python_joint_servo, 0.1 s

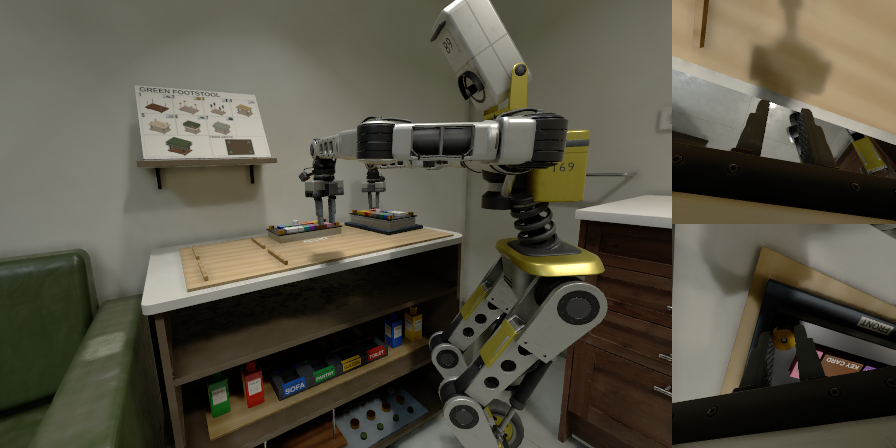R joints 82 75 -81 57 -92 89 86, 411 -616 887, 0 0 -100, -97 26 0, 22. L joints 93 5 -90 63 -88 92 16, 517 -4 926, 0 0 -100, -67 -74 0, 31. Torso joints 357. Base. Camera 318 870 1075, 19 -97 -18, -98 -18 -4
right.servo_j([1.424, 1.312, -1.419, 0.987, -1.607, 1.560, 1.503])
right.gripper.move(0.022)
left.servo_j([1.620, 0.089, -1.567, 1.100, -1.529, 1.607, 0.275])
left.gripper.move(0.031)
torso.move(0.357)
base.move(0.000, 0.000, 0.000)

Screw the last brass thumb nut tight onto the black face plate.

right.servo_j([1.417, 1.312, -1.406, 0.989, -1.613, 1.565, 1.083])
right.gripper.move(0.037)
left.servo_j([1.620, 0.090, -1.567, 1.101, -1.530, 1.607, 0.276])
